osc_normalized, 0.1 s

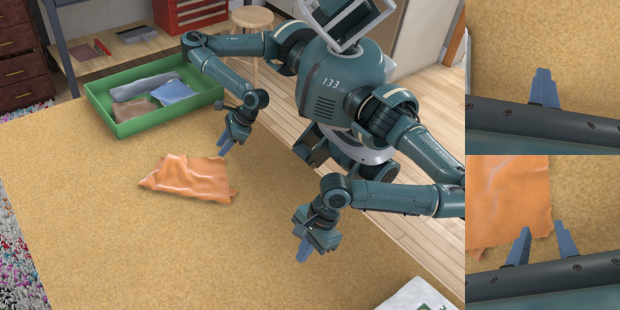R 374 -110 60, 46 -20 -86, -38 -93 1, 36. L 428 372 119, 27 -1 -96, 0 -100 1, 0. Base. Camera 871 787 999, -37 -62 -69, -86 51 1

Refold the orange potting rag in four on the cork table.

[0.002, -0.008, -0.035, 0.000, 0.000, 0.000, 0.35, 0.000, 0.000, 0.000, 0.000, 0.000, 0.000, 0.93, 0.000, 0.000, 0.000]
